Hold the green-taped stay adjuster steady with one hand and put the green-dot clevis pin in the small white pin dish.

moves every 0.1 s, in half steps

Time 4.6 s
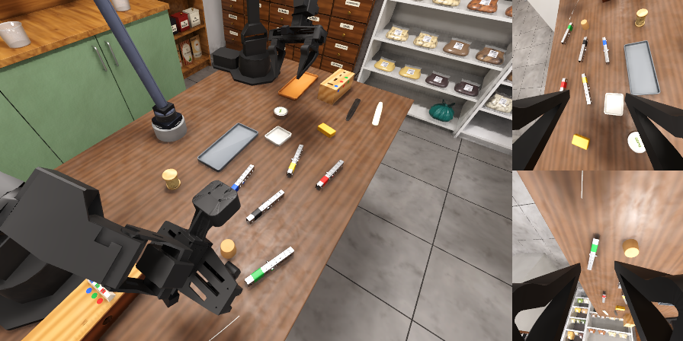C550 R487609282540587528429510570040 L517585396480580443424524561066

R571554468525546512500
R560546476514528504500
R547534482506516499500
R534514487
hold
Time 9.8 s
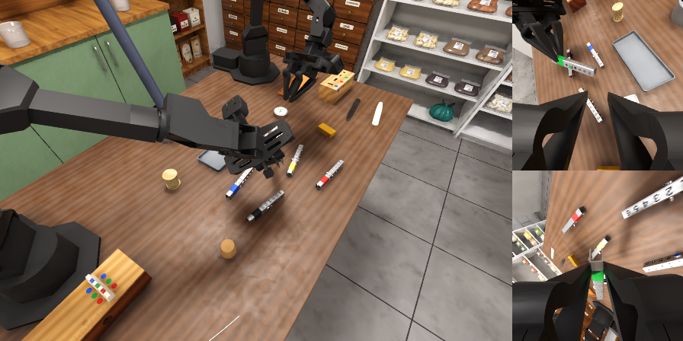C550 R511608348546572552422560485014 L518595385461578451453528583024

R530472603489442450500 L495500475
R526472590492450456500 L493496475
R522472576493458463500 L493494477
R518472557496470471500
R516472543499480478500 L496484483
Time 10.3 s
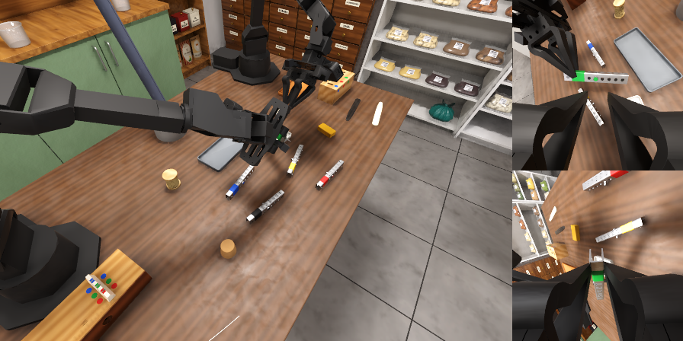C550 R514608364543566561450574455014 L517598383461578452453528584024

R512472528 L498482486
hold
hold
hold
L496482487492502499500
L492488487492502501500
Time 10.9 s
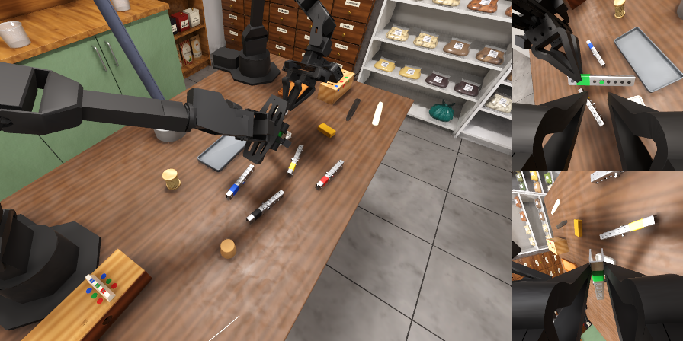C550 R515608366543565563455576453014 L517598382461578452453528584024

L486500484489502505500
L478516483491500509500
L472532482492500511500
L468540481492500511500
L470536482493500509500
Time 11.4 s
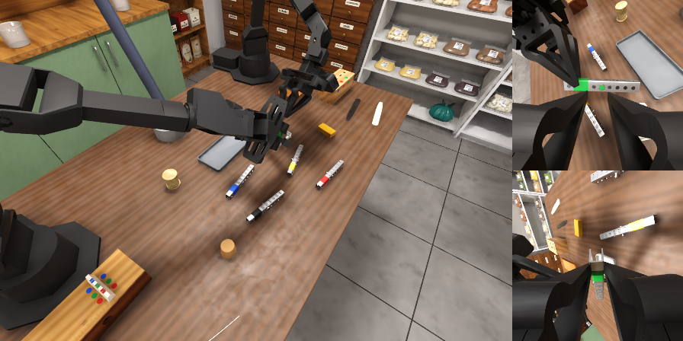C550 R515608366543565563455576453014 L515602380458575449452529582024

L474530482495500507500
L480518485
L485508490
L489500492
hold
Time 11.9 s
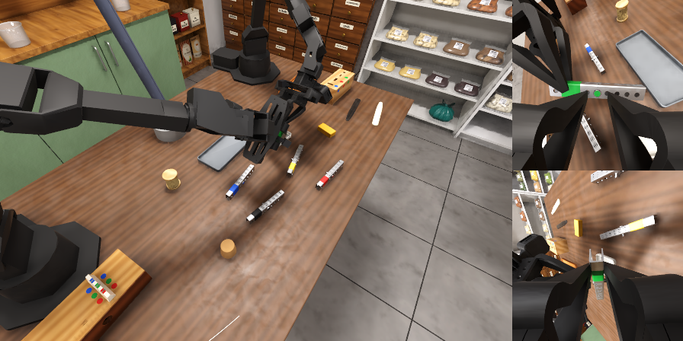C550 R515608366543565563455576453014 L512609378455572447450528582024

hold
hold
L495488489494500499500
L498484484
L497486481
L495488481494502497500
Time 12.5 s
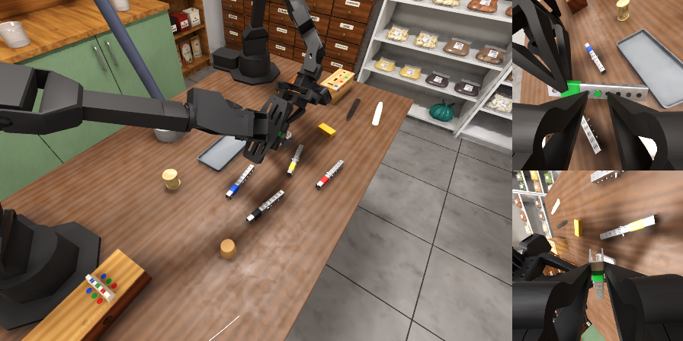C550 R515608366543565563455576453014 L512610377455572447450528582024

L494486483
hold
hold
L496482487492502497476
hold
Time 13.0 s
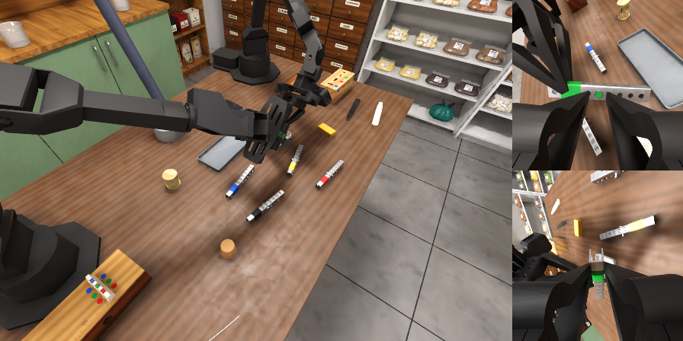C550 R515608366543565563455576452014 L512610377455572447450529582016

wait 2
L495482489
hold
L495480489
L499472496494500499500
L504462503
L507458509
L510454514496498499500
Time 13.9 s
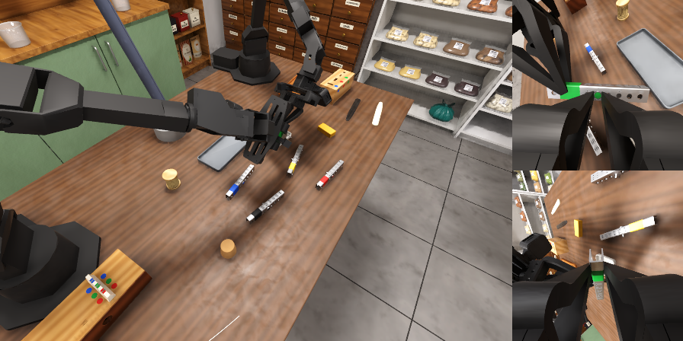C550 R515608366543565563455576452014 L512610377455572448451529582009

L514452514
L514452514
L516450514
L516450514
L516450512
